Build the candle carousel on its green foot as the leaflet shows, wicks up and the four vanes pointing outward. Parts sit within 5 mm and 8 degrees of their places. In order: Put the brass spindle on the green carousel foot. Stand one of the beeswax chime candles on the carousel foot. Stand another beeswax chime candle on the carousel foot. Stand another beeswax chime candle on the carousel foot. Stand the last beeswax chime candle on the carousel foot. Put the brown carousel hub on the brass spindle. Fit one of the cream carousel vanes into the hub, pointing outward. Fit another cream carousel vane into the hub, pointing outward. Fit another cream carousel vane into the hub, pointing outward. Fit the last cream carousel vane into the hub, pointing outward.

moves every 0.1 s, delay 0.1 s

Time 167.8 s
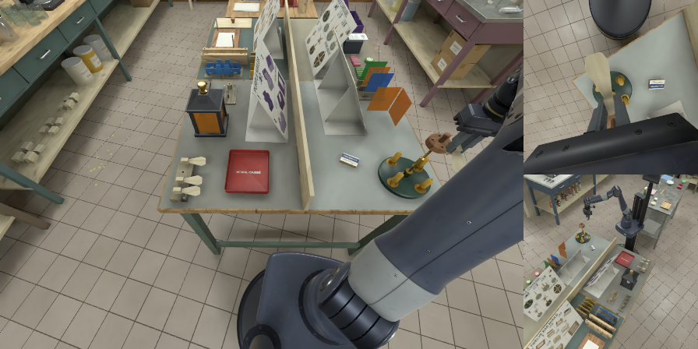C557 R635614344500600500403500526015e576533286

hold
B500504498
B501512494
B501520491
B501518492
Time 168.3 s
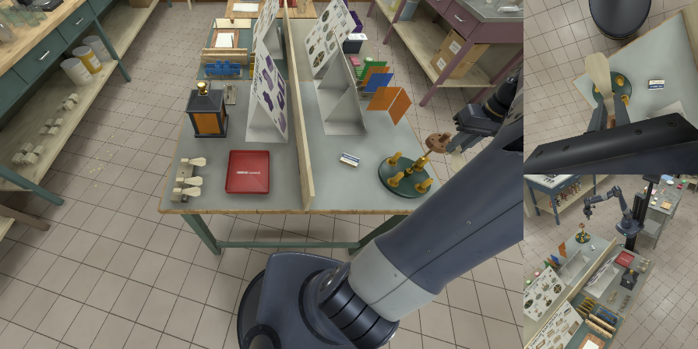C557 R635615344500600500403500526015e575533286

hold
hold
hold
hold
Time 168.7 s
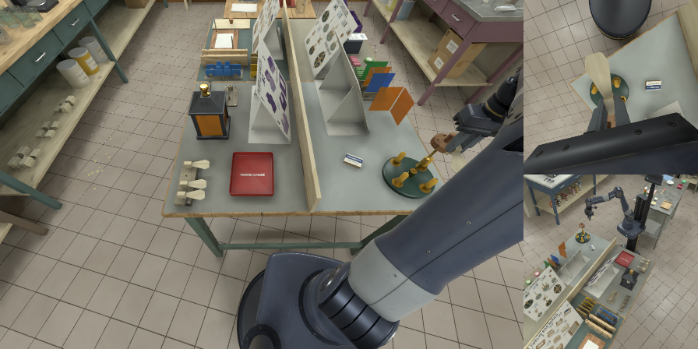C557 R635614344500600500403500526015e576533286

hold
R507494507
R516490516
R523496523499500501500
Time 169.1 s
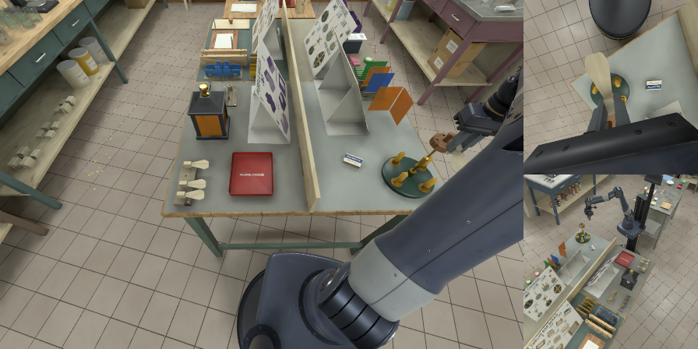C557 R637613346500600500403500526015e579535289

R526506526
R520513520
R509514509
R502507502
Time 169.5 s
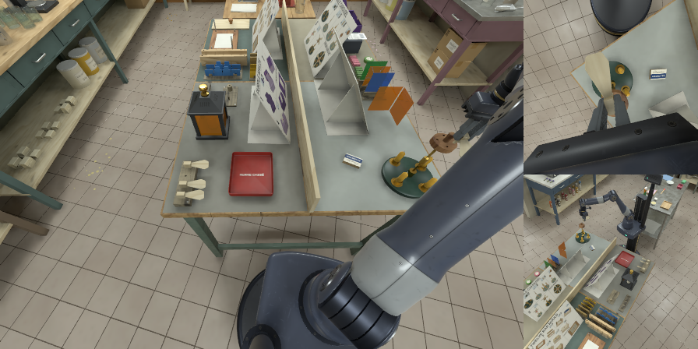C557 R646616355499600499403499526015e587543296

R500501500
hold
hold
R499504500
R499508501499499500500
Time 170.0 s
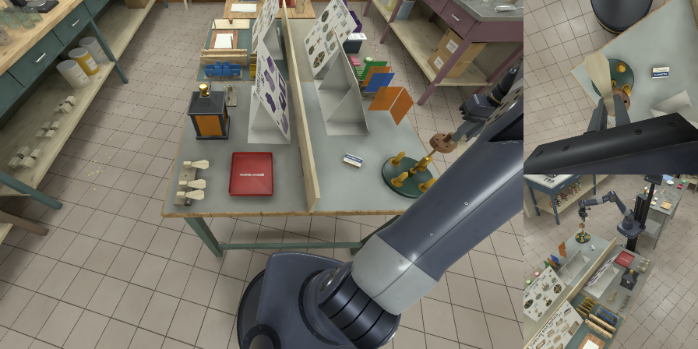C557 R647618356499600499403500526015e587544297

R499508501
R500505500
R500506499
R499507499
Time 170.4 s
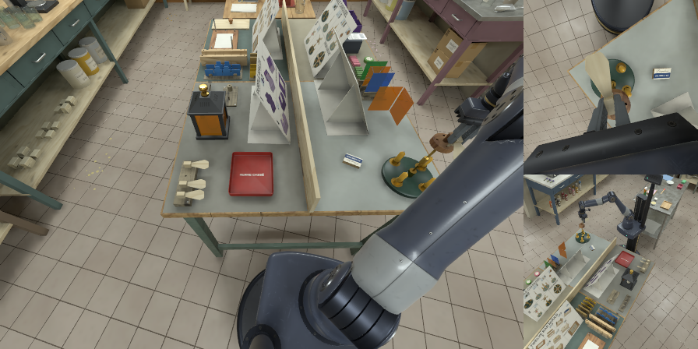C557 R647621357499600498403500525015e588545298

R499504499
hold
hold
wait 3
R500499498
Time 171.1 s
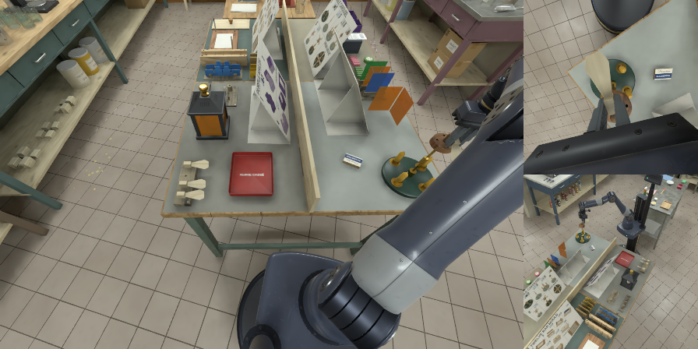C557 R646623356499600498403500525015e588545298

hold
hold
hold
R499504498
R500509497
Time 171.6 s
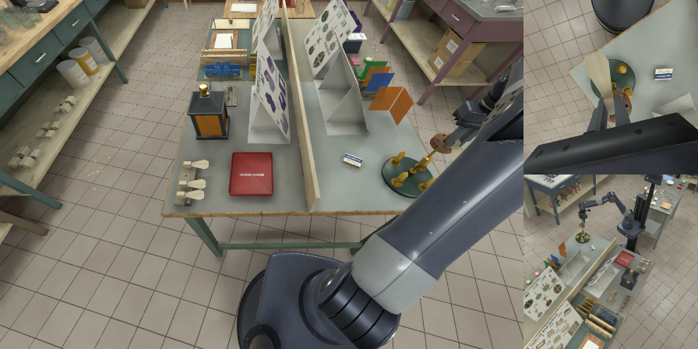C557 R647623356499600498403500525015e588545298

R500508497
R500505499
R499504499
R499503499500500500500
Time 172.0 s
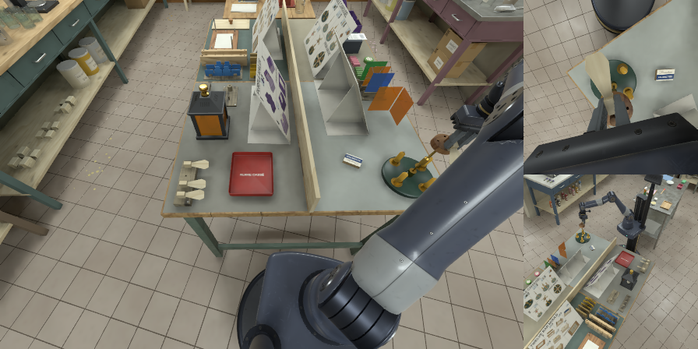C557 R647625356500600499403500525015e589545298

hold
hold
R499502500500500500519
hold
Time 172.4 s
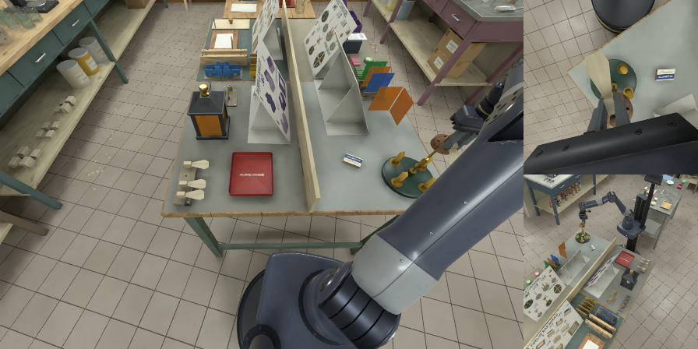C557 R647626356500600499403500525016e588545298

hold
hold
hold
hold
hold
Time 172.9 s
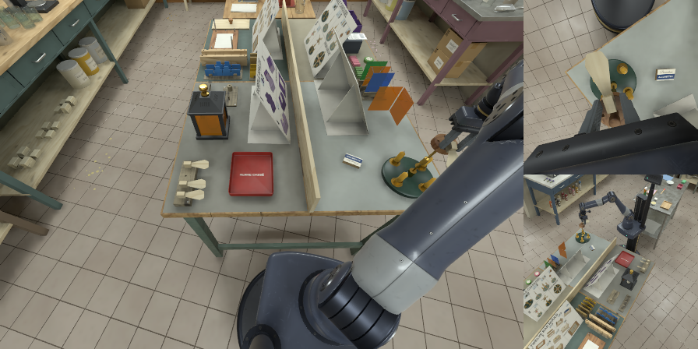C557 R647626356500600499403500525034e588545298

hold
R500491498
R500482498
R500476498
R497475499500499500500
R483479499500497500500
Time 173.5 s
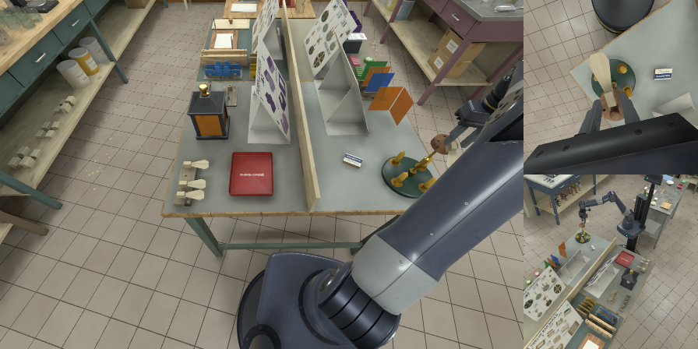C557 R647619355500600499403500525034e587543296

R466486499500495500500
R451494497500492500500
R442501497500490500500
R439505497500489500500
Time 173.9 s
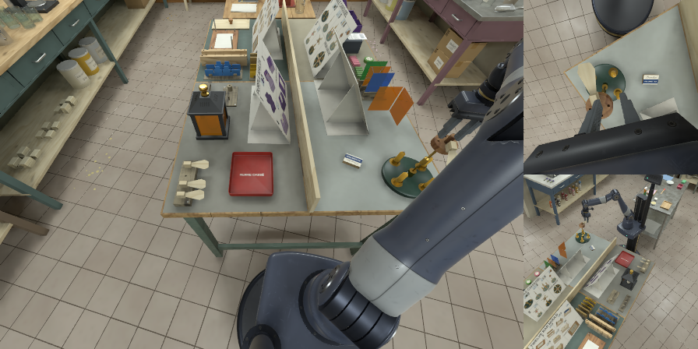C557 R630614355500600499401500515034e575534291

R438508498500487501500
R439509498500486501500
R440510498500485500500
R441511497500485500500
